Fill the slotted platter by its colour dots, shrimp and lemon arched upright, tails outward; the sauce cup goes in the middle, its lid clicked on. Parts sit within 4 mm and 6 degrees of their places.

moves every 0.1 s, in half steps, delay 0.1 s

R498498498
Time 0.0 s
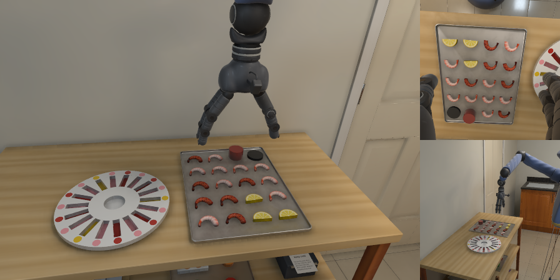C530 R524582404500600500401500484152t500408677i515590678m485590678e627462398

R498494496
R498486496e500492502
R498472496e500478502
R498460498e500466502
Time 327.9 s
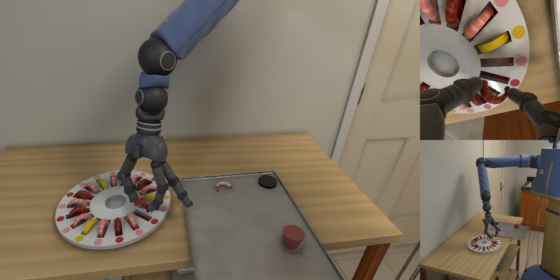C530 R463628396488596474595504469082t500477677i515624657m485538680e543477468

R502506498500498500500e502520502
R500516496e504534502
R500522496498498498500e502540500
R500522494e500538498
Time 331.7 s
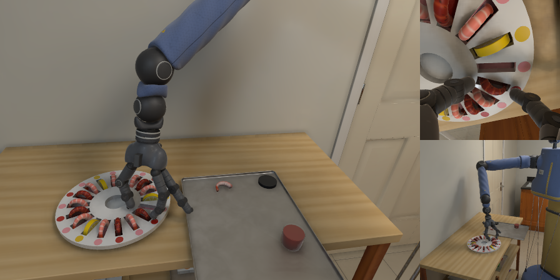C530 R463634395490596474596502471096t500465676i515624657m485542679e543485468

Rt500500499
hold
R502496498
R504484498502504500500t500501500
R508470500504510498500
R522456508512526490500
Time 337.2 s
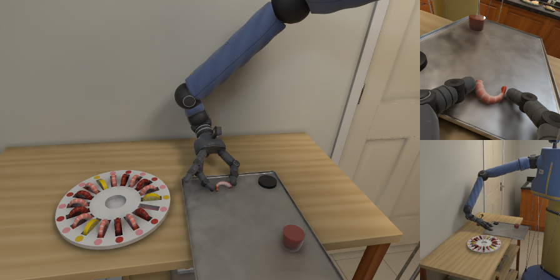C530 R519638428533542416411484457090t500468676i515624657m485537678e563512477

Rt500507499m500493498
Rt500508499
Rt500509498
Rm500493499
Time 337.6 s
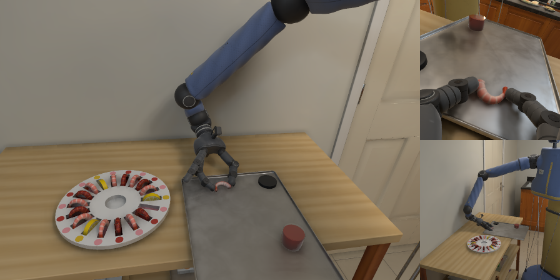C530 R518638428533542416411484457085t500472676i515624657m485535678e563512477

Rt500509498m500493499
Rm500493499
Rt500508498
Rt500508498
Rt500508498
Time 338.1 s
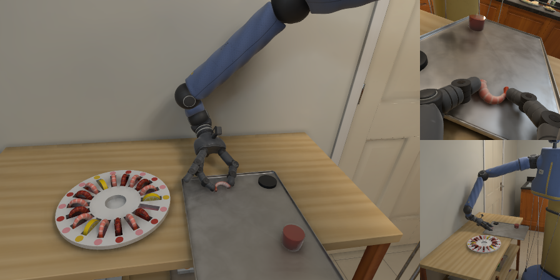C530 R519638429533542416411484457083t500475676i515624657m485537678e563512477

R502492494
R500486494502498500500
R492468492506490504500
R482450486510476508500
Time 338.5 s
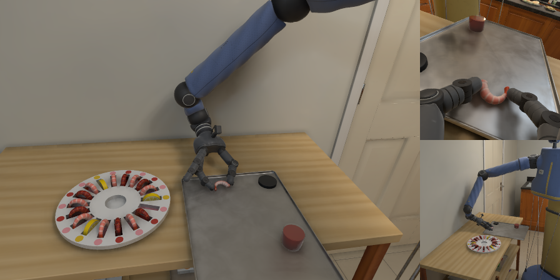C530 R518636428534543417412484455082t500477676i515624657m485538679e563511478

R464442476520452516500
R446442465530430524500
R435450457534416534500e365396406
R433464455533406540500
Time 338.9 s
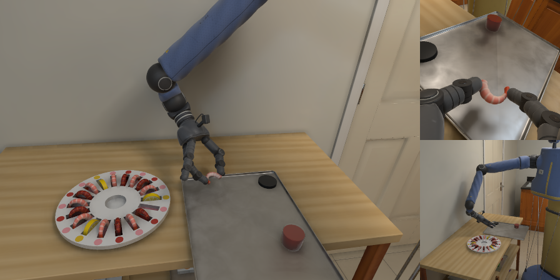C530 R508625423556565449446483418082t500477676i515624657m485538679e541488466

R433476457525402548500
R435484459517402552500
R436488461505402556500e472440468
R438490463495404556500e510476510
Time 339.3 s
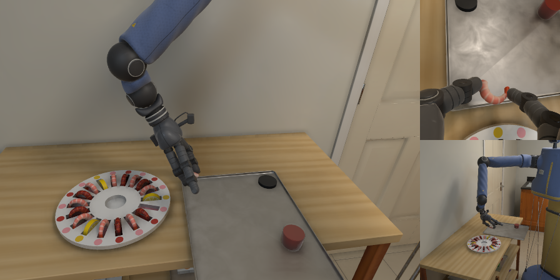C530 R493622416545589498520488403082t500477676i515624657m485538679e527470453

R438492465485406554500e541506547
R436494465477406552500e555510559
R438500471471412544500
R440504471466416536500
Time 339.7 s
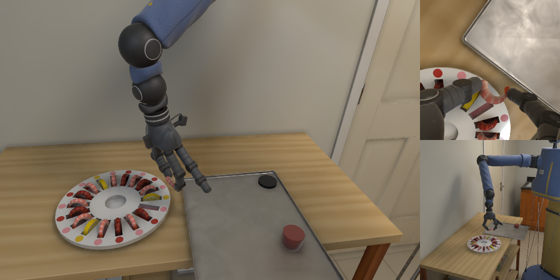C530 R478622410509600503581495441082t500477676i515624657m485538679e536469462

R444514473464420528500
R448524477462424524500e534530532
R454528481464436518500e520542520
R468522488474458512500e518552516
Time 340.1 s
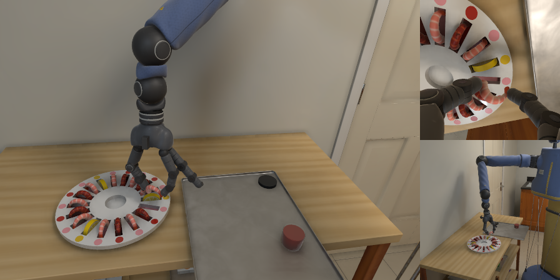C530 R466626405498598478600501493082t500477676i515624657m485538679e542474468

R484514494486478506500e518550512
R496504498494492504500e512530510
hold
hold
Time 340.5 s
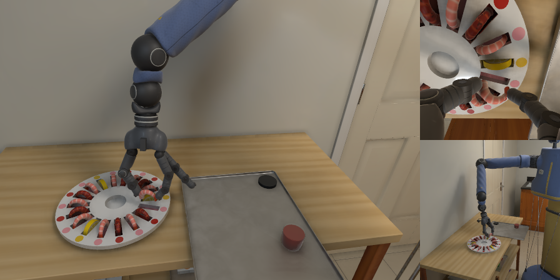C530 R464628404498596472600503503082t500477676i515624657m485538679e544479469

hold
R502506496500498500500
R502516494500496500500
R502522492500494500500
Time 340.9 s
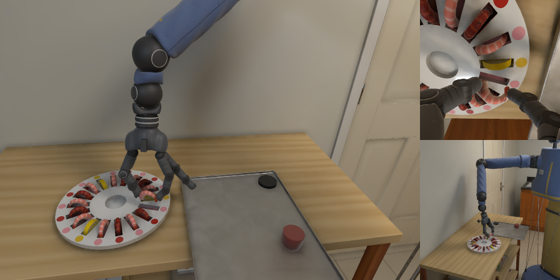C530 R465630404498596472600504505082t500477676i515624657m485538679e544481469

R502522492
R502516492502498500500
R502506492
hold
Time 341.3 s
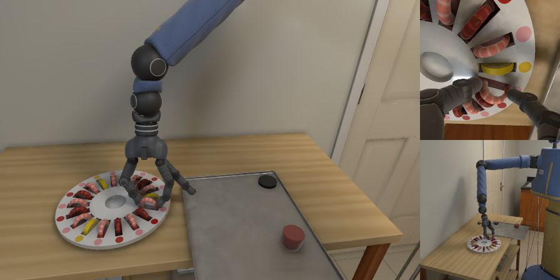C530 R465634403499596472600503507082t500477676i515624657m485538679e542483467

R502498498
hold
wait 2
R500496500
hold
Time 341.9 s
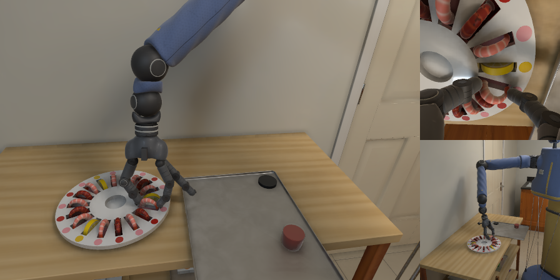C530 R465634403499596472600503507082t500477676i515624657m485538679e542483467

hold
hold
R500498498t500496499m500504500
Rt500497499m500505500
Rt500497499m500505500
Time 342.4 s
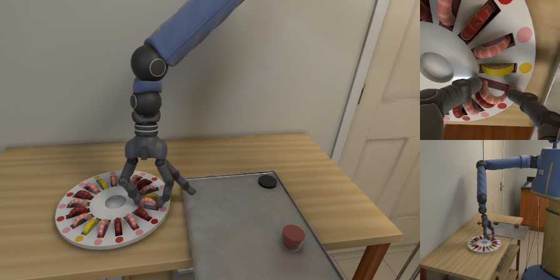C530 R464634403499596472600503507085t500475676i515624657m485539679e542483467

Rt500494500m500502500
Rt500493501m500499500
Rt500493501
Rt500494500m500498499
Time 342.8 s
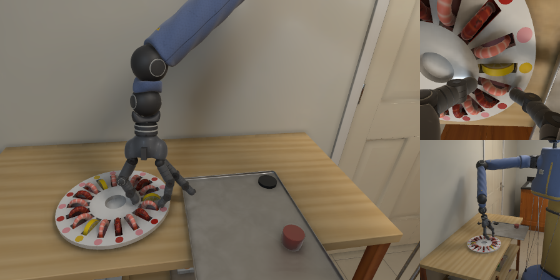C530 R464634403499596472600503507093t500468676i515624657m485542679e542483467

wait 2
Rt500500499
Rt500501500
Rt500501500
R502496496t500501501i500473517m500496500
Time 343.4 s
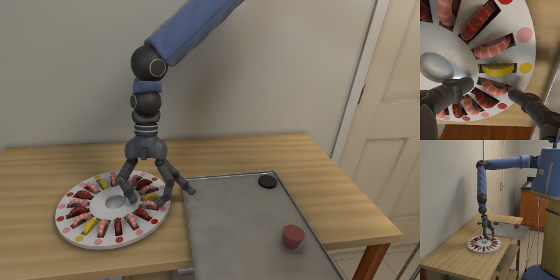C530 R464634403499596472600503507095t500465676i515624657m485540678e542483467

R502488498t500503501i500454521m500495500
R504476500500504500500
R518460504502520500500i500477505m500495500
R534452512504540500500i500486501m500495500e549480541
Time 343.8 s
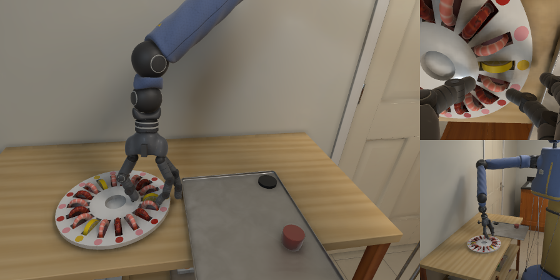C530 R465631404498596472600503504069t500467676i515582678m485536678e543482468

R556452521506564498500i500487500
R572458529506584496500i500488500
R578472533506594494500i500488500e583508553
R574484531506594492500i500487500e566510539
